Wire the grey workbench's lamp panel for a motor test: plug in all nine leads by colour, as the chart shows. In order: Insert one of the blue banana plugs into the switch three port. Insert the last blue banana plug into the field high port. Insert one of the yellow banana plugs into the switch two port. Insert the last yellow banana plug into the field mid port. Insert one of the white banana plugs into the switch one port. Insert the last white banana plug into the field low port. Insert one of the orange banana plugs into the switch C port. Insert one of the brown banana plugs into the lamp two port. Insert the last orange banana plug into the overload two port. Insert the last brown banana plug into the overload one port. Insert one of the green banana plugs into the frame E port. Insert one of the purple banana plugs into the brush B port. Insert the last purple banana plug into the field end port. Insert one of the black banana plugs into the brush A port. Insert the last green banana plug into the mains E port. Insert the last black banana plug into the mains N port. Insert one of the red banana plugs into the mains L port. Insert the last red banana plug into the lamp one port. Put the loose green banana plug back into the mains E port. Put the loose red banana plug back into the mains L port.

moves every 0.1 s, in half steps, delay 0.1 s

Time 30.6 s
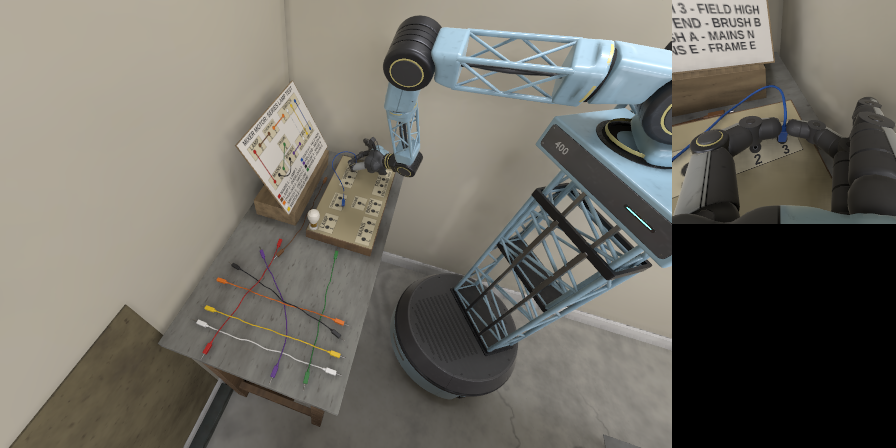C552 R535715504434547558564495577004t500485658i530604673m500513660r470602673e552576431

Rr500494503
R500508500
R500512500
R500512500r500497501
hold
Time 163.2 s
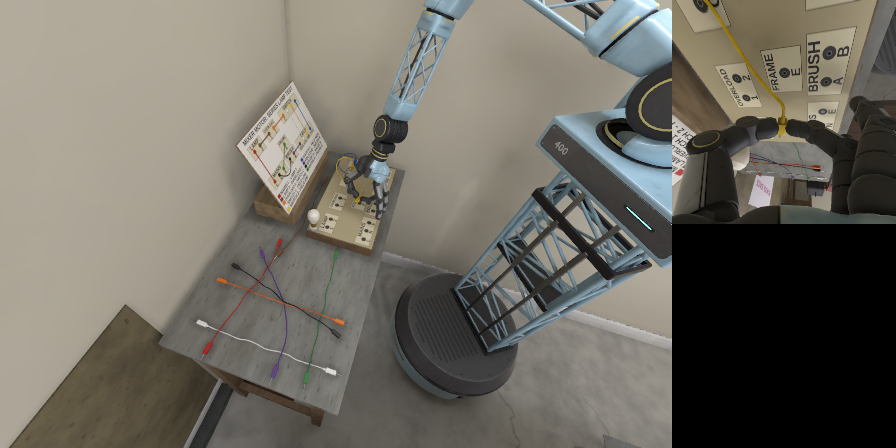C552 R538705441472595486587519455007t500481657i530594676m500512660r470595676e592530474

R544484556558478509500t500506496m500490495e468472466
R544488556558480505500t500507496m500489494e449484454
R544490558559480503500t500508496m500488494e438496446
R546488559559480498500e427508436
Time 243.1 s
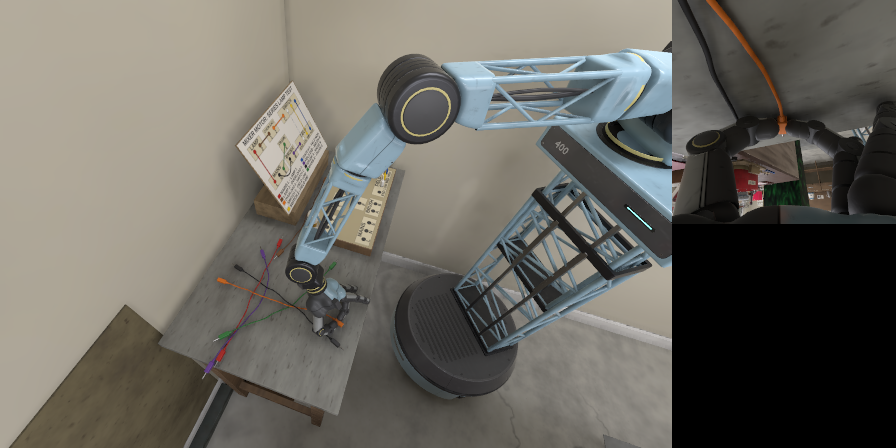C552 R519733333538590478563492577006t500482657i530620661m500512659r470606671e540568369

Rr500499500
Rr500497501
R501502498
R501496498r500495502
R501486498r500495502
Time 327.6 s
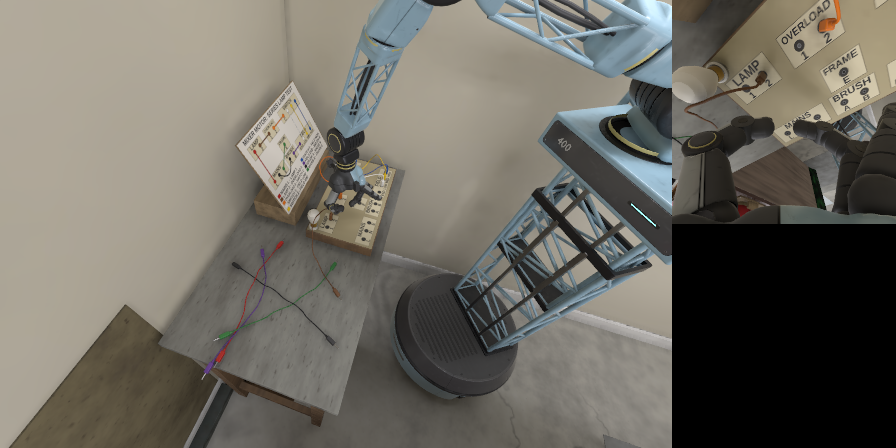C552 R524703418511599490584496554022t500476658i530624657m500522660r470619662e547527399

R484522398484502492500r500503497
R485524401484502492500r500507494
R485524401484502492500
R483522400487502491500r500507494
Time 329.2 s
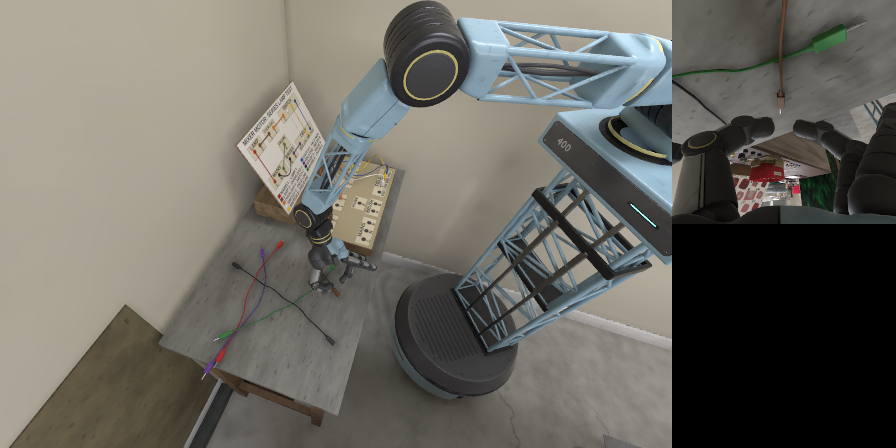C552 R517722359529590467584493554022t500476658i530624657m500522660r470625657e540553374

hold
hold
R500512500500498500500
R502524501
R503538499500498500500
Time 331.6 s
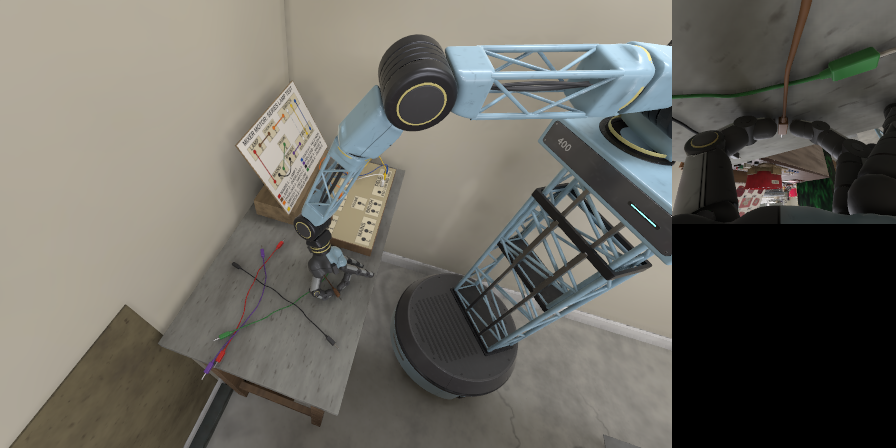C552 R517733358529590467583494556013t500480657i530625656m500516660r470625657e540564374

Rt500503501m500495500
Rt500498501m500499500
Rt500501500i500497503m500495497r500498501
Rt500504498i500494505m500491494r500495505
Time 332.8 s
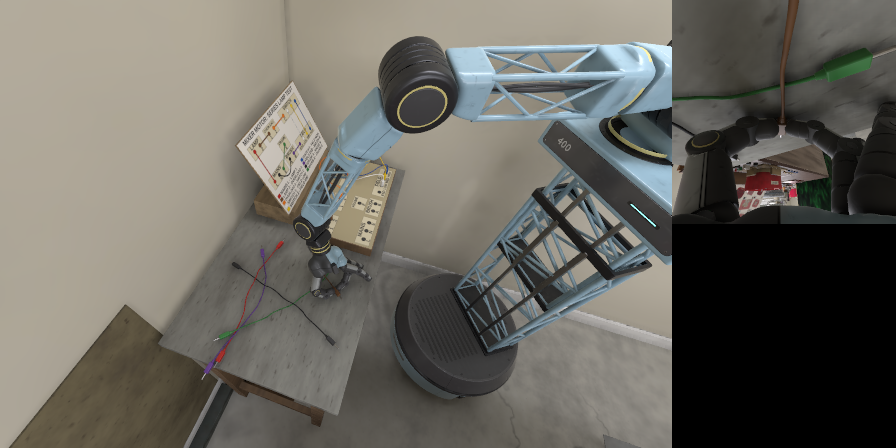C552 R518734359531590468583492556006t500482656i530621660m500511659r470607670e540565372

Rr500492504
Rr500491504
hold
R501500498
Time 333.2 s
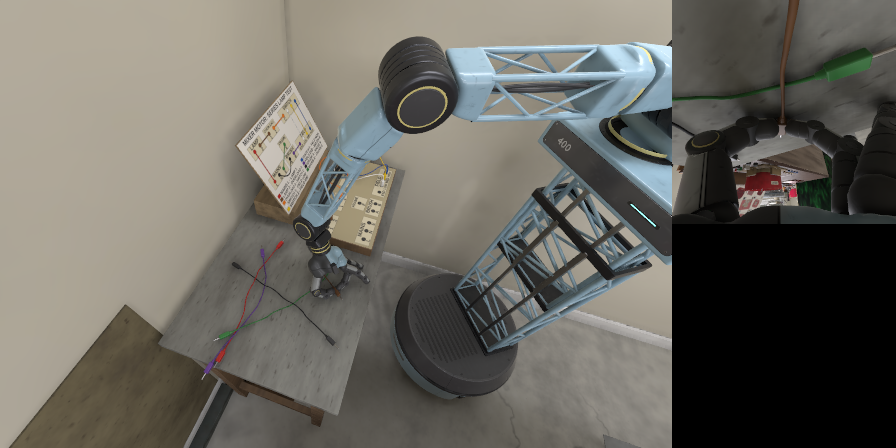C552 R518734359531590468583491556006t500482656i530621661m500511659r470597675e540565372

R501492498
R499476497
R499462497i500492506
R501454498t500506498i500492506m500490495
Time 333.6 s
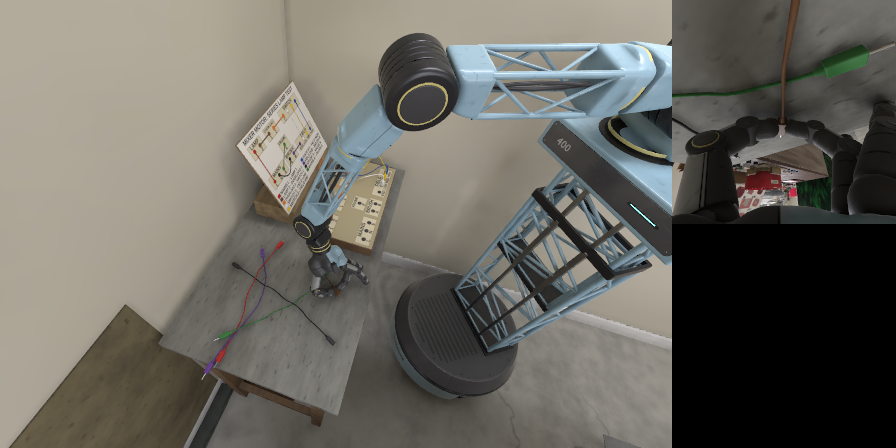C552 R517730359530590468583492556006t500482656i530614666m500511660r470595676e540560373

R500456500499500502500t500504499i500492505m500494497r500499501
R500472500t500503499m500495498
Ri500498501
Ri500496502
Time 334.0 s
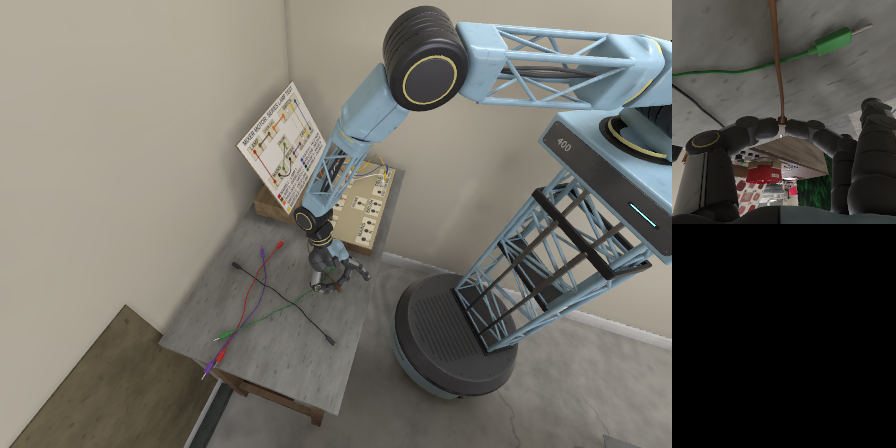C552 R518723359529590467583493556007t500481657i530605672m500511660r470594676e540554373

Ri500496502
hold
Ri500496502r500501500
hold
Ri500496502
R501498503
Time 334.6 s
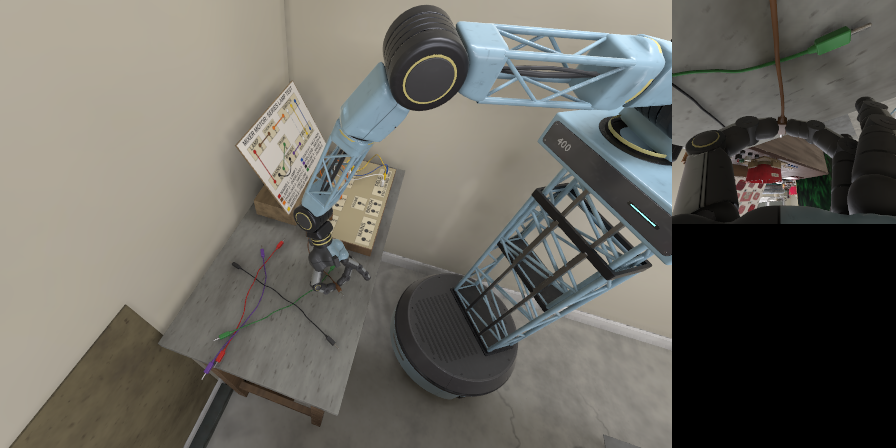C552 R518723359529590467583493556007t500481657i530599675m500512660r470595677e540554373

R503492508502496501500
R504484518505490503500
R509468536512482508500i500498501
R512454551518474513500
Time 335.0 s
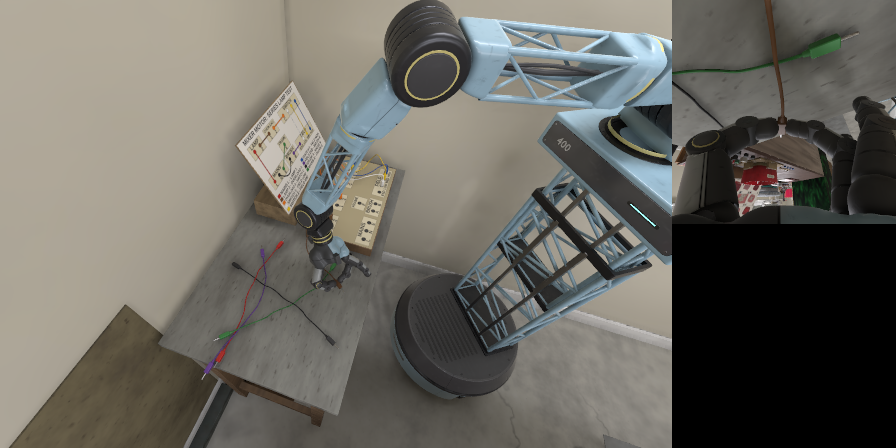C552 R518720363529592473579493561007t500481657i530598675m500512660r470595677e541550372

R519442565522466518500t500504498m500494497
R520440575526462520500t500505498i500499500m500493496
R521440582528460525500t500506497m500492495
R524444586529460528500t500507497i500499500m500490495
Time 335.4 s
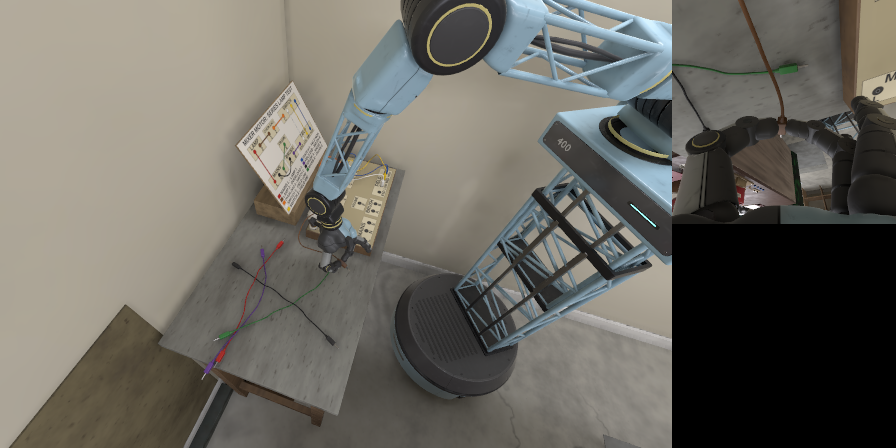C552 R521709378518598494562494578007t500482657i530596676m500511660r470595677e544532367

R526444587528462532500t500507496i500499500m500489494
R525446589528468534500t500508496m500488493
R525446589526476538500
R525448589525484539500t500509496m500487493e522444572
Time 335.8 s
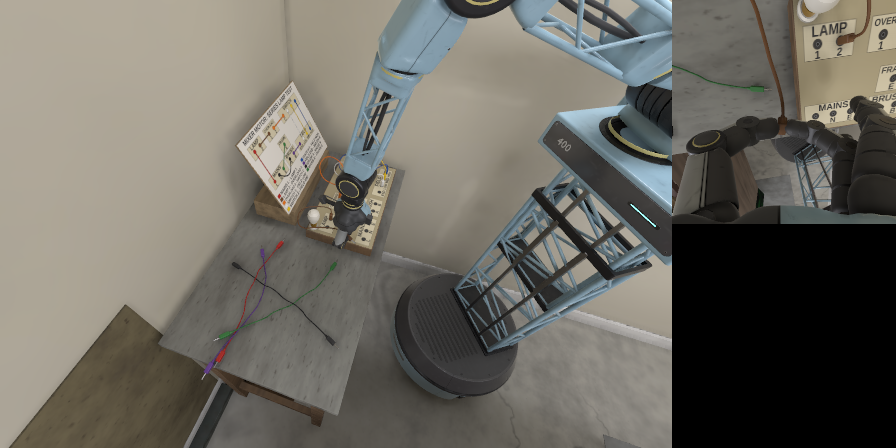C552 R525698396493599512545492589006t500482657i530594676m500511660r470595677e549516374

R524448590524490541500e519458573
R521452587526494542500e514476565
R514464588528498543500e502506548
R506482586527504545500e487538534
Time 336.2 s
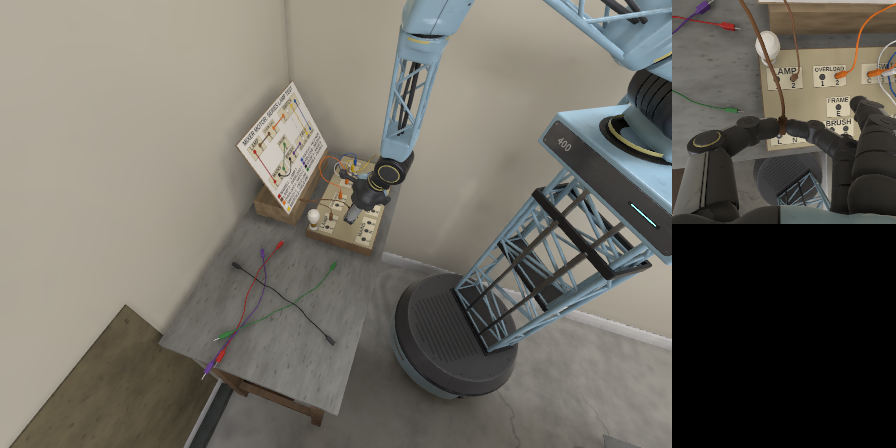C552 R527688415464589527543490590006t500483657i530594676m500512660r470595677e551510388

R492504579525514544500e471572508
R482522571527526540500e462596483
R477532558527540531500e463602459
R477534545525552526500e468592439
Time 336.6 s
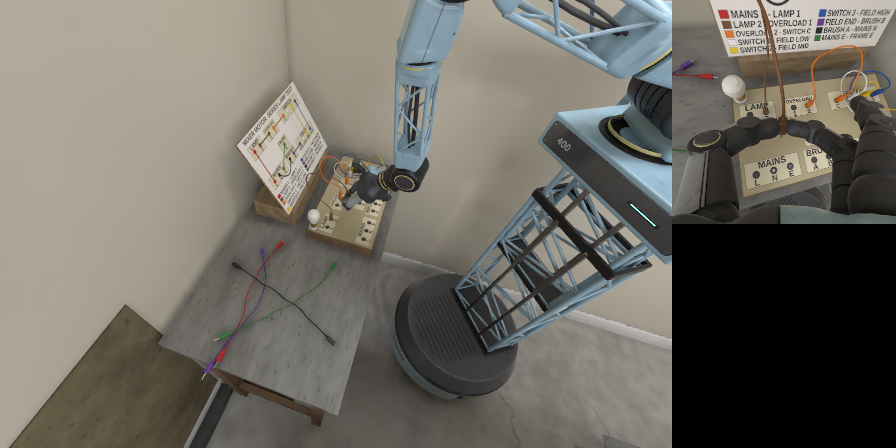C552 R523690430448572547559490580006t500483657i530595676m500512660r470595677e545526387

R480532535523556521500e475580438
R483530529521554515500e483570480
R484530528521554513500e488566528
R482530531521558511500e493576568
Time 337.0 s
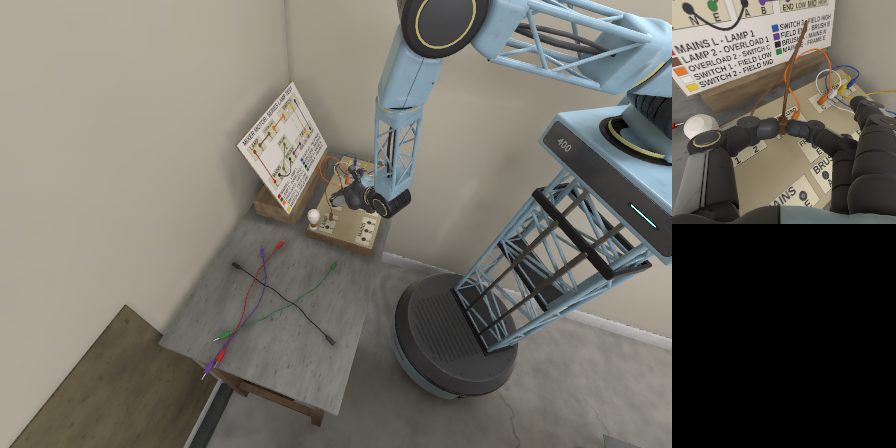C552 R520695437463557573585489551006t500483657i530595676m500512660r470595677e542540383

R482532531523558507500e494588564
R484536528522552505500
R487540521517542502500
R493538514513528502500t500507497m500487493r500499500
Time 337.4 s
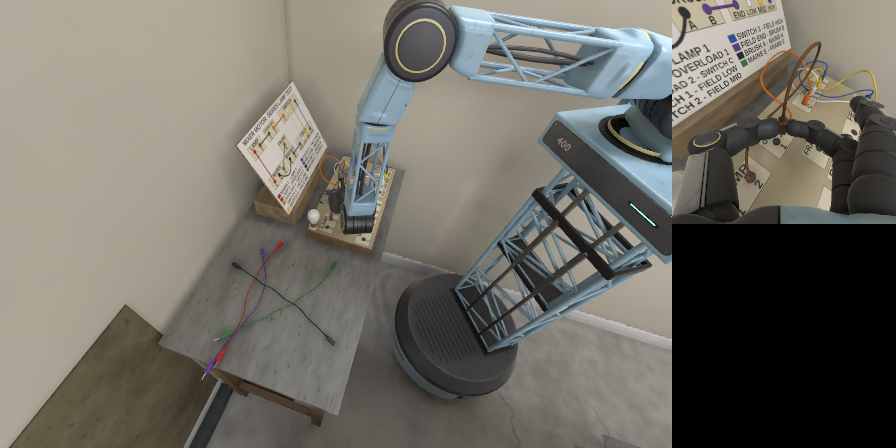C552 R517702443491544589598488515006t500483657i530595676m500512660r470595677e541557392

R495536509506514501500t500504499i500499500m500491496
R498528504t500503499m500493497
R500518500
Rt500504498i500501500m500492496
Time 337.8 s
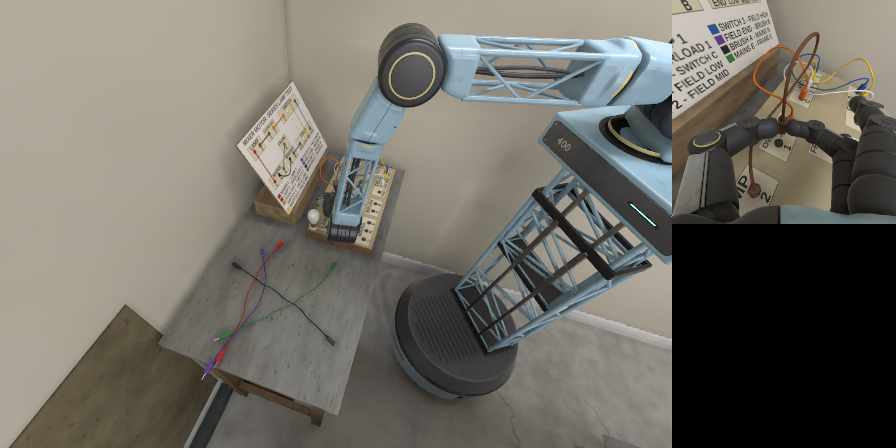C552 R517708444497542591599488509007t500482658i530593676m500512661r470594677e541565392

R500502500499500502500
R500500500
hold
hold
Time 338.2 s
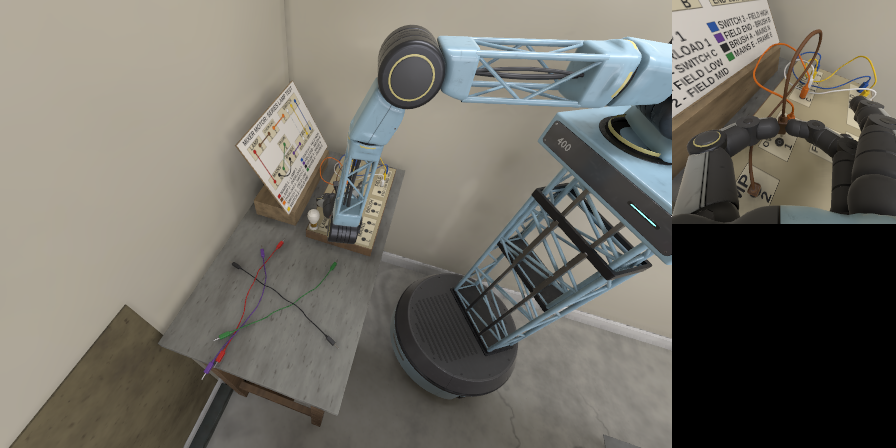C552 R517708444497542591599489509007t500482658i530595676m500512661r470594677e541566392

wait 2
R501508498
R499518497
R499522497
R500520500
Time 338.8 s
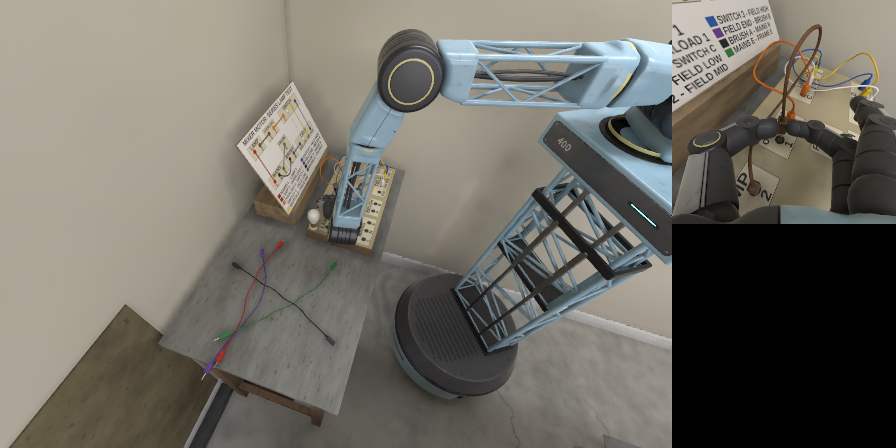C552 R517711444497542591599489508007t500482658i530595676m500512661r470594677e541569391

R501518503
R503516504
R501512503
R500508500
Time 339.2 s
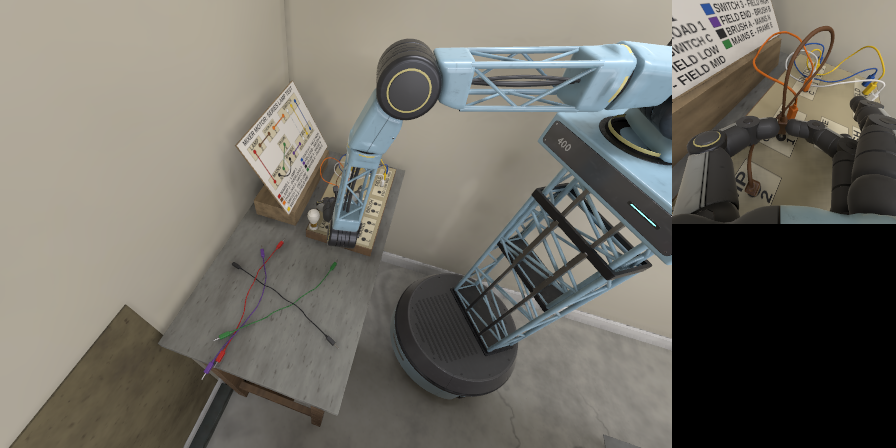C552 R517714444497542591599489508006t500482658i530595676m500512661r470594677e541572392

hold
R501504498t500505497m500491495r500501500
Rt500506497m500489494
R500502500t500507497m500488494
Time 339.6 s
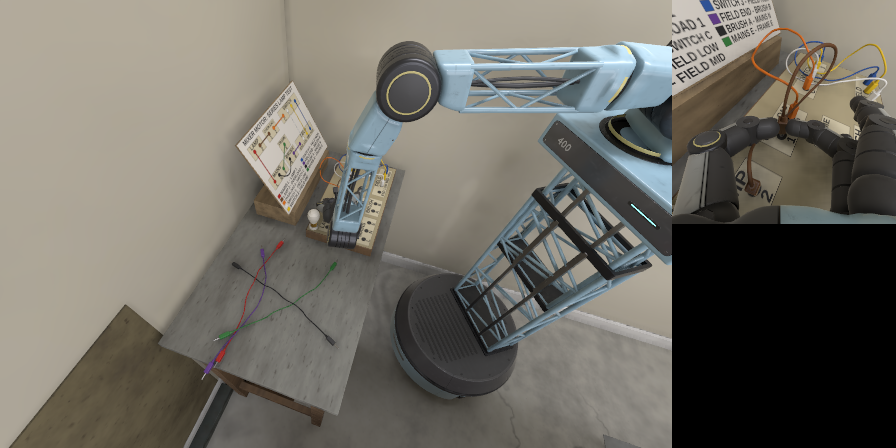C552 R517715444497542591599489509006t500482657i530595676m500512660r470595677e541572391

Rt500507497m500487493
Rt500508496m500486492
Rm500485492
hold
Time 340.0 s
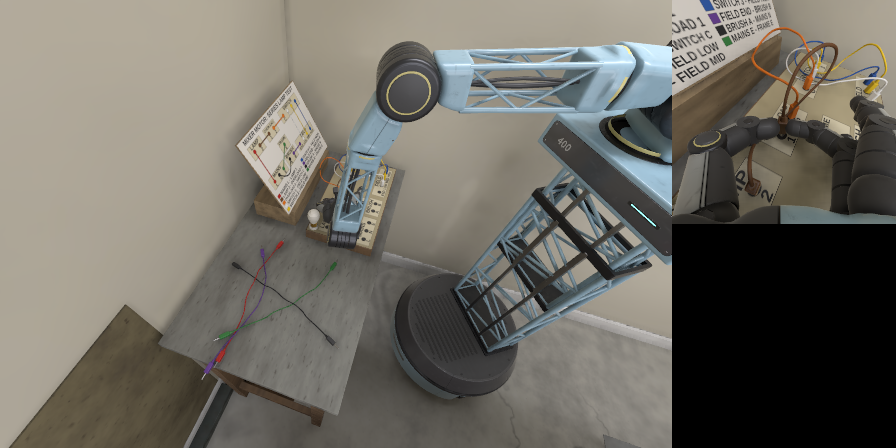C552 R517715444497542591599489509006t500482657i530595676m500512660r470595677e541572391

R500500500498500499500t500508496
R500500500489502499500
R502500501478504500500
R501502503462504499500m500486492
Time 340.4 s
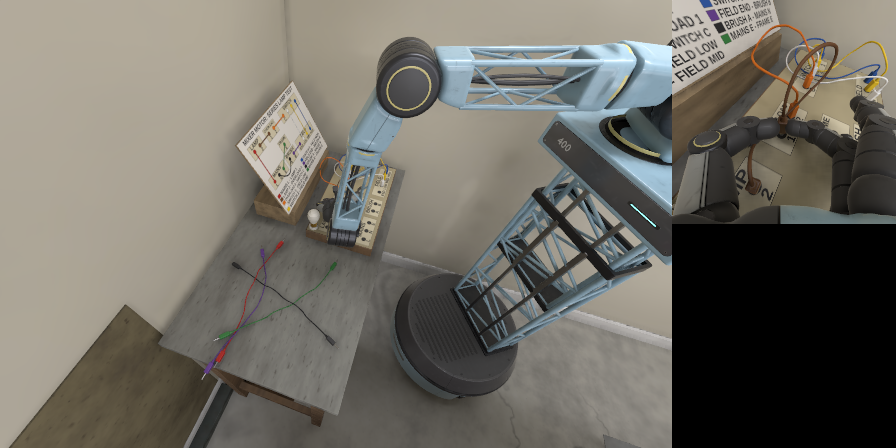C552 R517715444498548587599489508006t500482657i530595676m500511661r470595677e541568395

R504502502451506500500t500507497m500488493r500499500
R502500501445506499500t500506497m500489494
R504500502445506499500t500507497m500488493
R504500502443504498500t500508496m500486492
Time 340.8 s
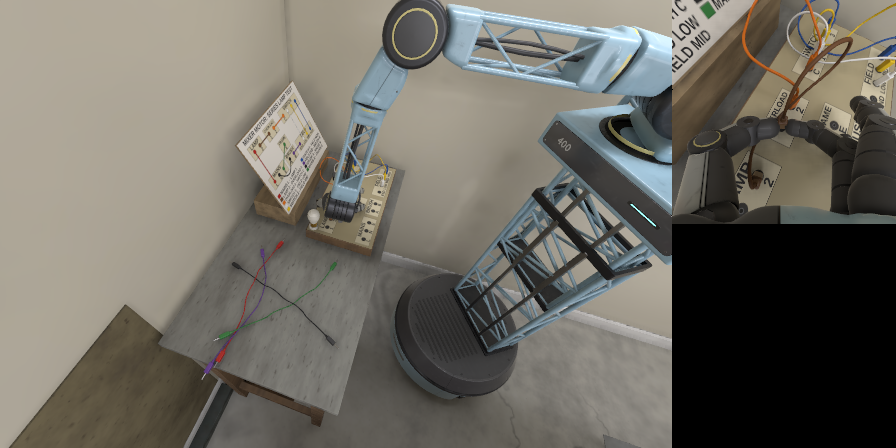C552 R517716444502575566599490508005t500482658i530595676m500511661r470594677e546553415

R504500500442506500500m500485492
R501500503442506500500t500509496
R501500503444504501500e563474610
R502502501445504502500e562486599
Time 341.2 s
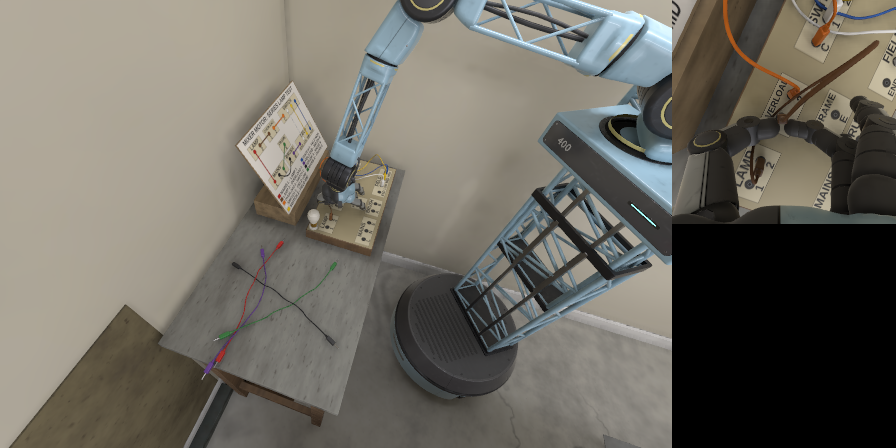C552 R518716443506594533599491508005t500483658i530595676m500510660r470594677e557545439

R500504500448504501500e569504602
R501508503457504501500
R501512503468502502500
R500516500479500501500
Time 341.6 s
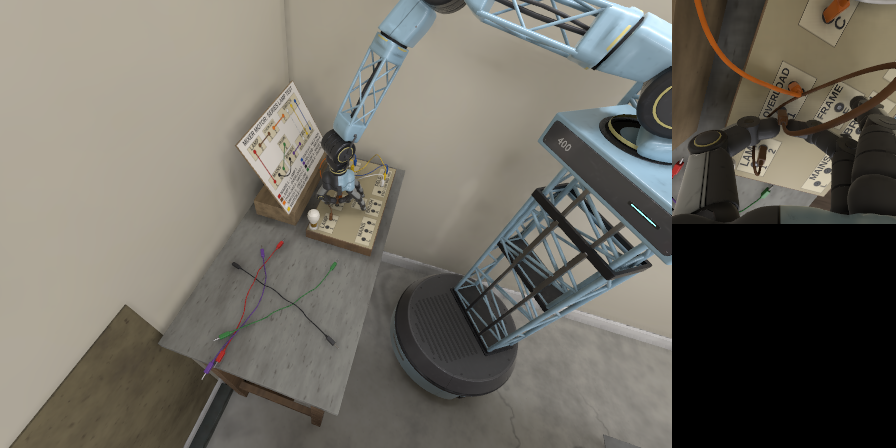C552 R518717443507600505599493508004t500483658i530595676m500511660r470594677e569547457

R501518498e516524522
Re501512503
hold
hold
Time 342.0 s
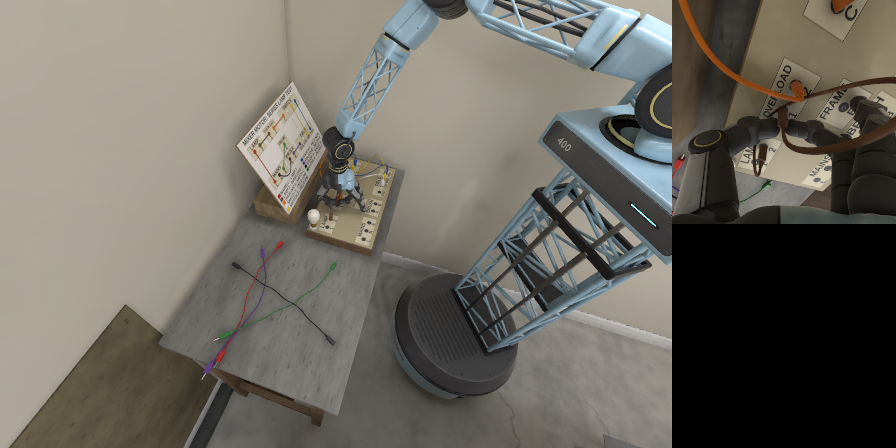C552 R518718442507600500599493508004t500483658i530595676m500511660r470594677e570550460

hold
hold
R498508504
R496508504
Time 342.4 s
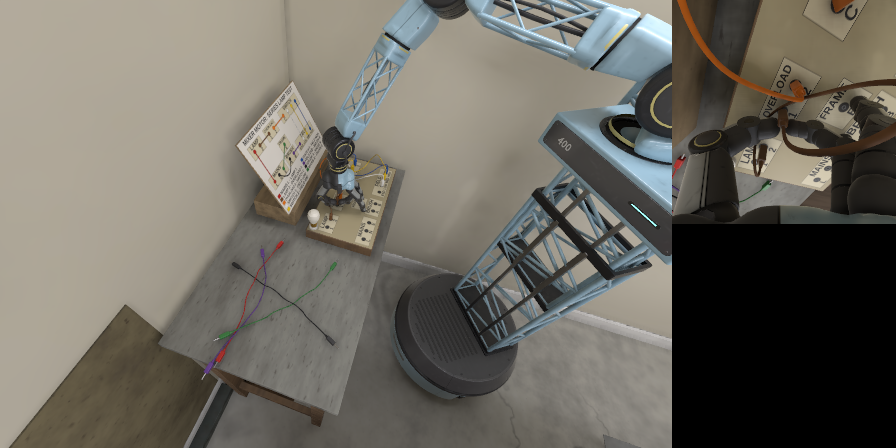C552 R518718442507600500599493508004t500483658i530595676m500511660r470594677e571550460

R496512504
R497514505
R500514504
hold
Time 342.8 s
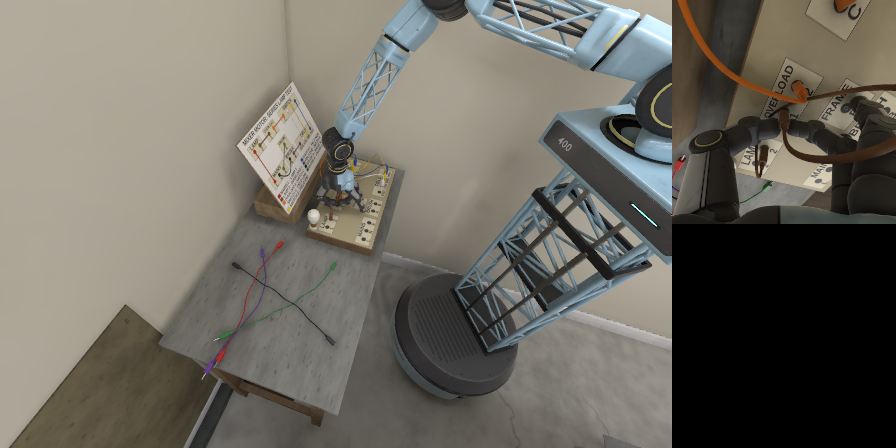C552 R518719442507600500599493508005t500484657i530595676m500512661r470594677e570551460

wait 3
R499504502t500507497i500503499m500486492r500504498
R502496501t500502499i500514493m500494496r500515492
R501482503t500498500i500521487m500503498r500522488
R501468507t500496500i500524484m500506499
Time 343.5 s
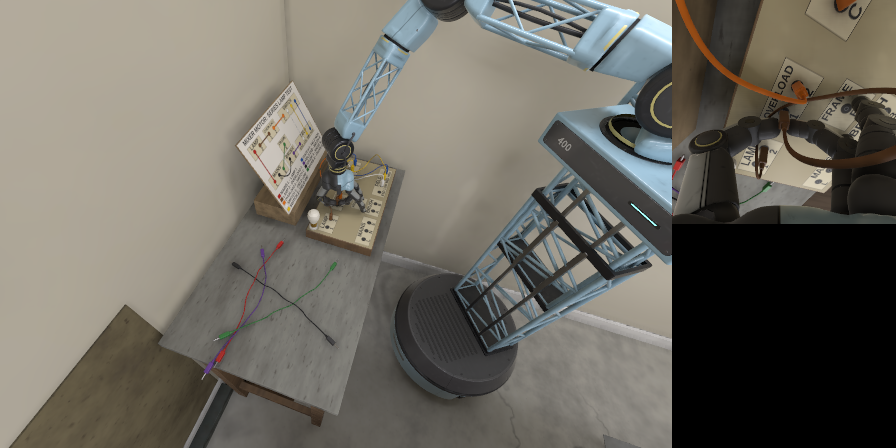C552 R518719442507600500599493508005t500484658i530602673m500512661r470602673e571550460

R503468513i500516489m500507500r500516489
R504480513501500498500t500496500i500510492m500505500
R503492508t500499500i500504496m500502500
Rr500505496
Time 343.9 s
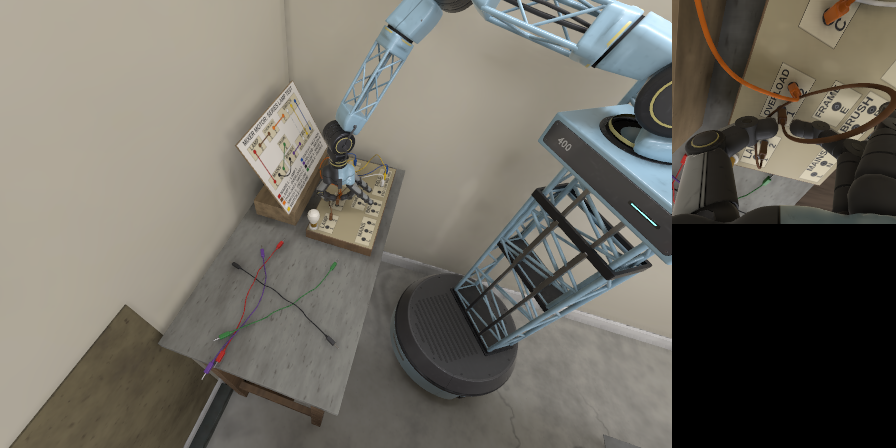C552 R518713444508600501599492508015t500480657i530622659m500518660r470620661e572546461

Ri500502498m500499500r500505496
hold
hold
Rt500503500m500497500
Rt500505500m500495500
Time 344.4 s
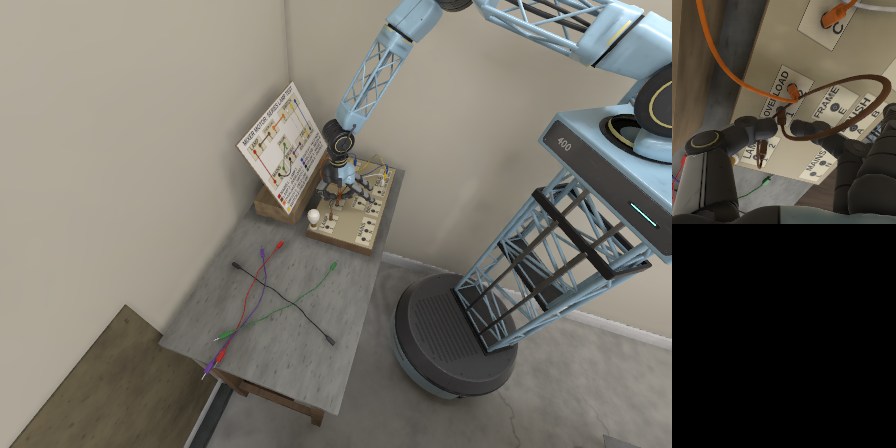C552 R518713444508600501599492508015t500480657i530624657m500518660r470623659e572546461

hold
Rt500504500m500495500
R500504500t500503500m500495500
R500508500t500498500m500495500
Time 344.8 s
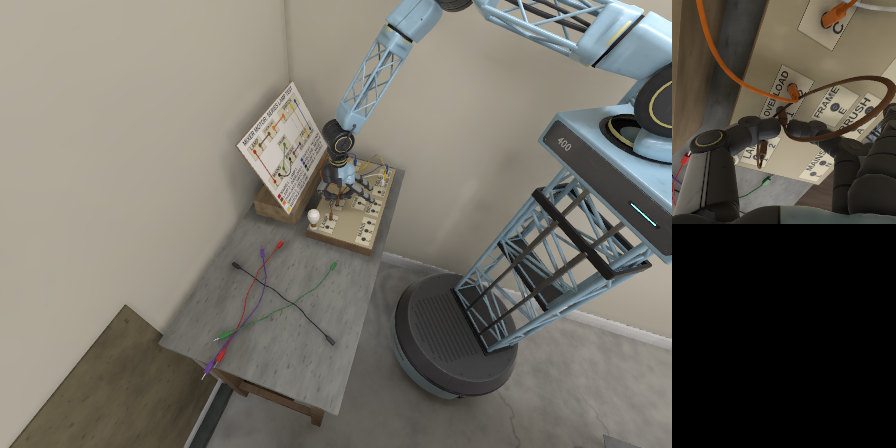C552 R518713444508600501599492508005t500484658i530625657m500513660r470623659e572546461

R503512499t500501499i500499501m500496498
R502516501t500508496i500496504m500489494r500498501
R500518500t500514492i500493506m500483489r500495504
R500518500t500515491i500492506m500481489r500492507
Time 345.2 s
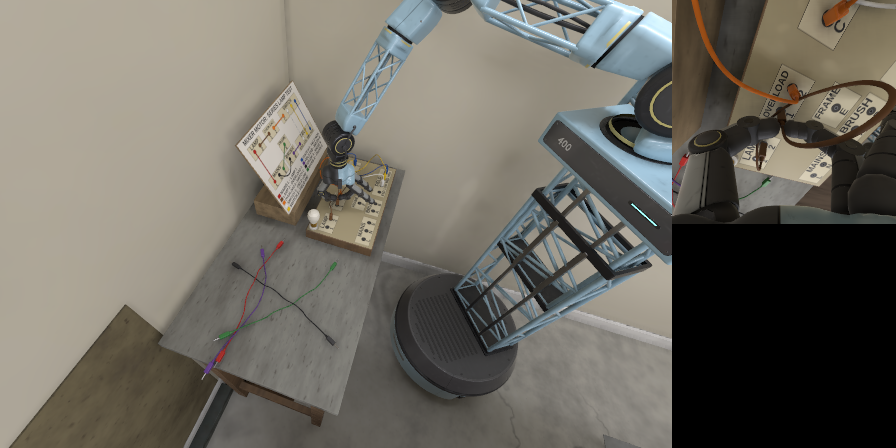C552 R518715444508600501599492508003t500483658i530623659m500509658r470620661e572548461

R502520501i500492506r500493505
R502522501i500492506r500495504
R502516501i500492505r500496503
Rt500514492i500492505r500494504
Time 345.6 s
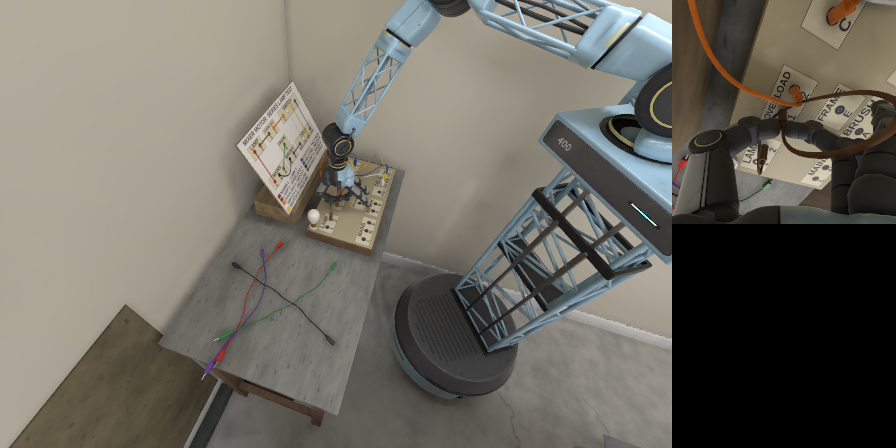C552 R518716444507600501599493508002t500484657i530613666m500509657r470611668e572549461

R504516502i500492505r500497502
Ri500492505
Ri500492505r500499501
Ri500491504
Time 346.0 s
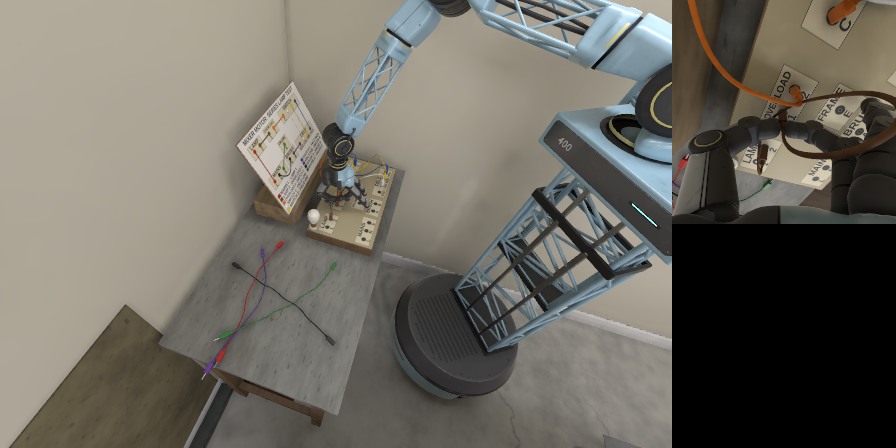C552 R518716444507600501599493508002t500484657i530603672m500509657r470607671e572549461

hold
Ri500495502r500501499
Ri500499501m500482491
R504514502t500509495i500507497m500489495r500506496
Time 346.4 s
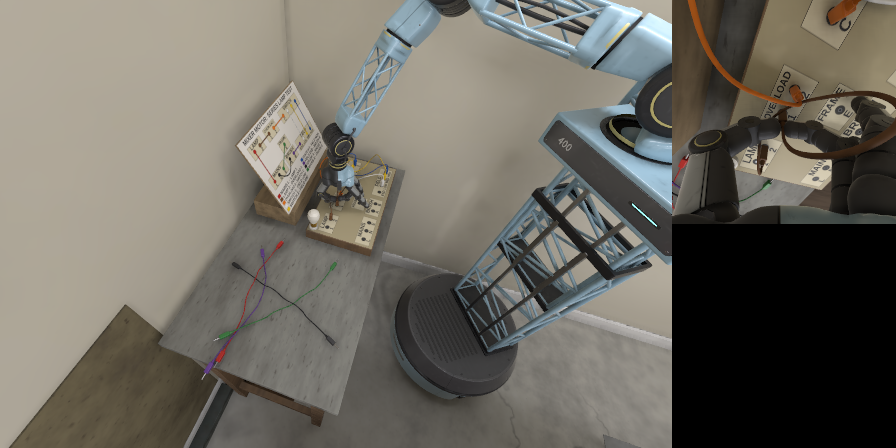C552 R518716444507600501599493508002t500484657i530595676m500509657r470606671e572549461

Rt500500499i500520489m500502500r500511492
R504510502t500493501i500522486m500512503r500511492
R503506499t500492502i500520486m500514504
R502498496500500500500t500491503i500513489m500516506r500505496
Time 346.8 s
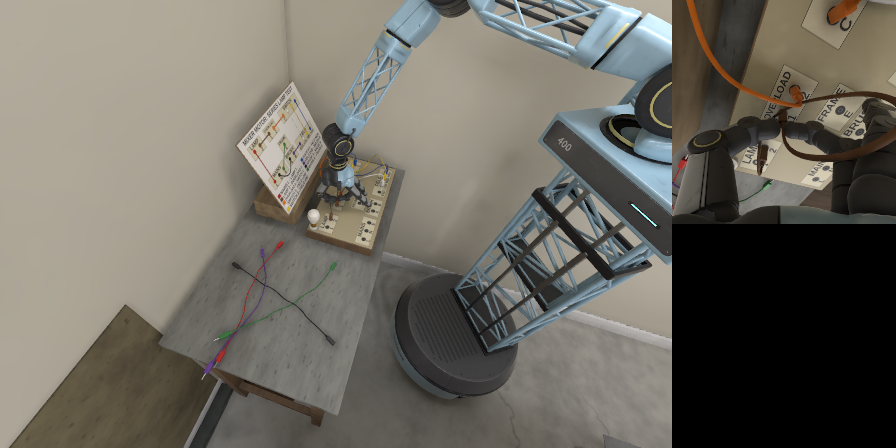C552 R518717444507600501599493508006t500481657i530614665m500511655r470616665e572549461

R503492490t500496501m500516507r500505496
R505482478i500504497m500515507r500505495
R500470469m500502501r500505495
R500458460501496503500m500496499r500505496
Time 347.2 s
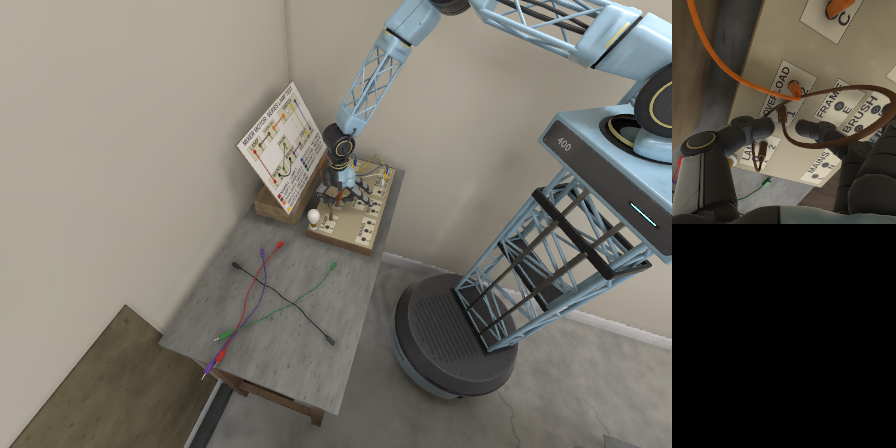C552 R519714441507600501599493508028t500476658i530625656m500527662r470620661e571545459

R500448455501490507500r500503497
R499442457502482514500m500496499r500505496
R497442461503474520500m500498499
R497454465501470521500
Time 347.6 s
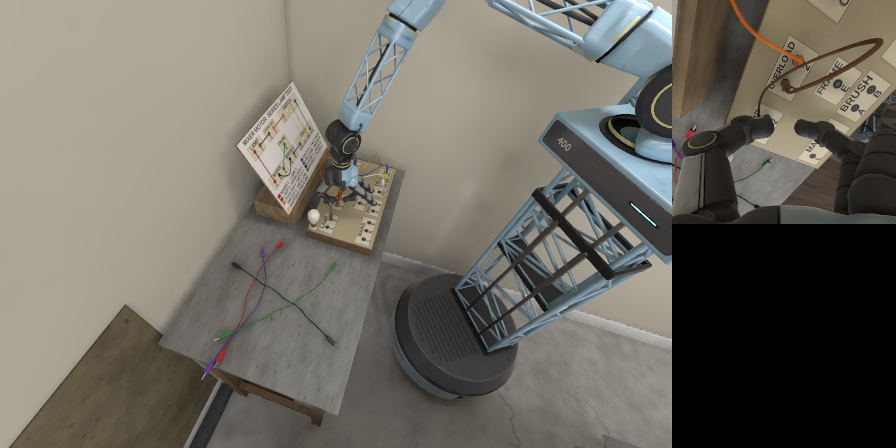C552 R518704433500600502599500517024t500476658i530625657m500522661r470624658e569530452

R497468470499472520500
R498478477498474517500
R498476472496472516500e494462468
R498474463492466516500e520480514
